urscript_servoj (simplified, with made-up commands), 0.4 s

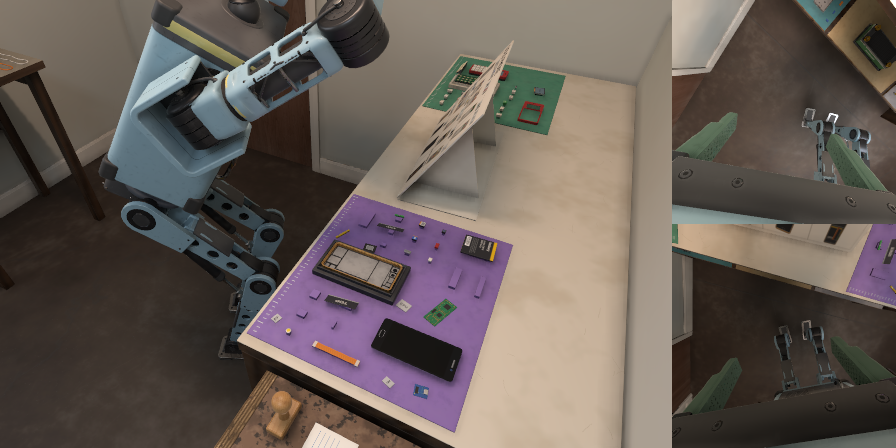R joints 151 6 -76 94 -59 103 -84, 363 40 301, 0 0 -100, 0 -100 0, 110. L joints 48 103 7 123 113 -102 35, 345 429 209, 0 0 -100, 0 -100 0, 110. Torso joints 330. Base. Camera 333 -1022 689, 0 74 -68, 100 0 0
right: servoj([2.6368, 0.1053, -1.3290, 1.6493, -1.0356, 1.7924, -1.4737])
right: rq_move(0)
left: servoj([0.8418, 1.7956, 0.1193, 2.1502, 1.9806, -1.7763, 0.6045])
left: rq_move(0)
set_torso([0.330])
set_base([0.000, 0.000, 0.0000])

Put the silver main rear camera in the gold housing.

right: servoj([2.6202, 0.1614, -1.3327, 1.6956, -1.0417, 1.7930, -1.4611])
right: rq_move(93)
left: servoj([0.8368, 1.7991, 0.1227, 2.1504, 1.9821, -1.7734, 0.6051])
set_base([0.000, 0.000, 0.0005])
